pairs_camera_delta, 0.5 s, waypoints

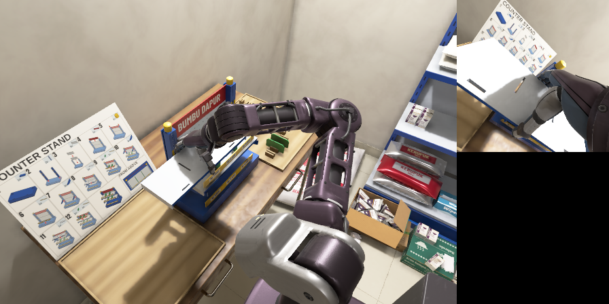R -84 26 785, -3 70 72, -81 -44 40, 81, tips 14 -14 101, 17 98 97, 4 97 101, -11 98 97, -24 94 81. Base. Camera 873, 0 -70 -72

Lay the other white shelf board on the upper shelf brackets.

position x=+58 y=-75 z=+77 rotation rx=+0.8 ry=-0.7 rz=-0.3 thumb thumb_x=-2 thumb_y=+26 thumb_z=+5 index index_x=+0 index_y=-10 index_z=+4 middle middle_x=+1 middle_y=-15 middle_z=+2 ring ring_x=+0 ring_y=-3 ring_z=+1 little little_x=+0 little_y=+0 little_z=+0 | base forward=+0 left=+0 turn_left=+0.0
